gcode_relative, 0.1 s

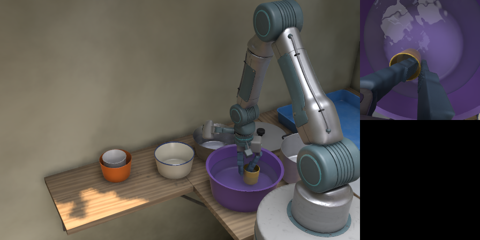R 364 214 879, -2 -6 -100, 5 100 -6, 6. Base. Camera -962 225 1906, 84 14 -52, 16 -99 0

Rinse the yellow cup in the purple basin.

G91 G1 X-0.4 Y14.7 Z-1.0 A0.0 B0.0 C0.0 S0.0
